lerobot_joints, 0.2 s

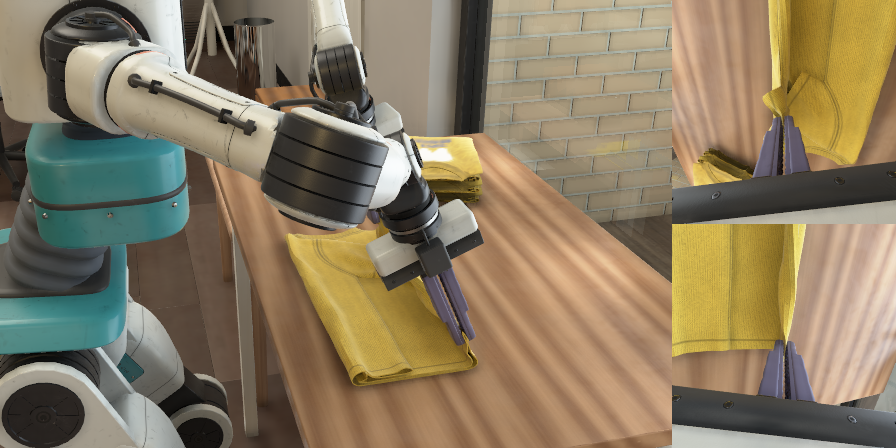R joints 85 57 -110 121 -129 64 -15, 459 -239 51, 39 0 -92, 92 2 39, 4. L joints 104 7 -119 106 -98 75 22, 424 51 94, 27 21 -94, -93 -18 -31, 4. Torso joints 311. Base. Camera 107 -1104 638, 19 88 -43, 98 -22 0
{"right_j1.pos": 84.8, "right_j2.pos": 57.3, "right_j3.pos": -109.9, "right_j4.pos": 121.4, "right_j5.pos": -129.3, "right_j6.pos": 63.7, "right_j7.pos": -14.5, "right_grip.pos": 3, "left_j1.pos": 103.9, "left_j2.pos": 6.7, "left_j3.pos": -118.6, "left_j4.pos": 106.2, "left_j5.pos": -98.4, "left_j6.pos": 75.0, "left_j7.pos": 22.3, "left_grip.pos": 3, "t1.pos": 311.5, "forward.pos": 0.0, "left.pos": 0.0, "turn_left.pos": 0.0}

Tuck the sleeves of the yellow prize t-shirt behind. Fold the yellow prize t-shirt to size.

{"right_j1.pos": 84.3, "right_j2.pos": 58.1, "right_j3.pos": -111.8, "right_j4.pos": 124.0, "right_j5.pos": -135.2, "right_j6.pos": 63.3, "right_j7.pos": -10.4, "right_grip.pos": 5, "left_j1.pos": 103.0, "left_j2.pos": 4.7, "left_j3.pos": -119.4, "left_j4.pos": 109.0, "left_j5.pos": -100.7, "left_j6.pos": 76.3, "left_j7.pos": 33.9, "left_grip.pos": 5, "t1.pos": 311.8, "forward.pos": 0.0, "left.pos": 0.0, "turn_left.pos": 0.0}
